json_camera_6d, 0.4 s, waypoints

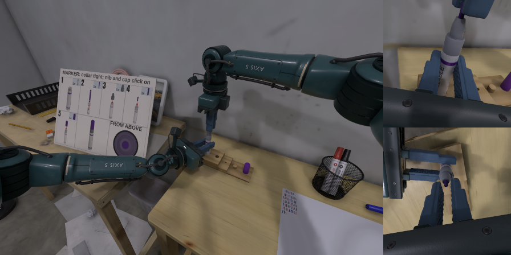R 63 -4 534, -1 82 57, 50 -49 72, 12. L 61 56 578, 77 -26 58, 63 43 -65, 18. Base. Camera 440, 0 -83 -55
{"right": {"position": [0.063, -0.004, 0.534], "rotation": [-0.866, -0.293, 0.406, 0.501, -0.488, 0.715], "gripper": 0.012}, "left": {"position": [0.061, 0.056, 0.578], "rotation": [0.079, -0.864, -0.497, 0.629, 0.430, -0.648], "gripper": 0.018}, "base": [0.000, 0.000, 0.000]}

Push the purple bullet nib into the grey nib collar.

{"right": {"position": [0.063, -0.014, 0.529], "rotation": [-0.866, -0.293, 0.406, 0.500, -0.488, 0.715], "gripper": 0.000}, "left": {"position": [0.061, 0.056, 0.578], "rotation": [0.079, -0.864, -0.497, 0.630, 0.429, -0.647], "gripper": 0.000}, "base": [0.000, 0.000, 0.000]}
